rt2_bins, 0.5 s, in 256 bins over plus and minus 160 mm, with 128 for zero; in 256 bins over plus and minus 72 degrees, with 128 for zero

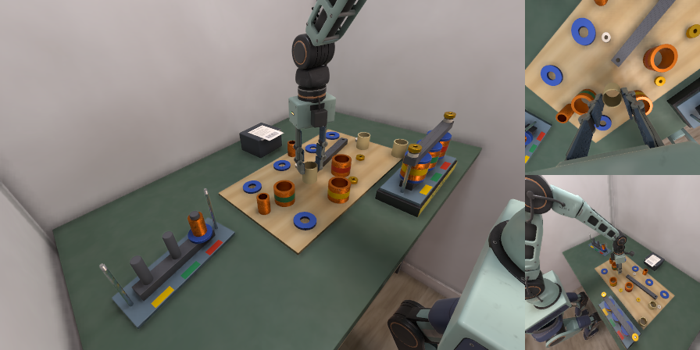R 485 -77 902, 1 0 -100, -45 -89 0, 41. Base. Camera 130 384 1276, 64 -52 -57, -68 -73 -9

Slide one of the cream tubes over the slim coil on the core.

0 143 191 188 129 128 127 187 128 128 128
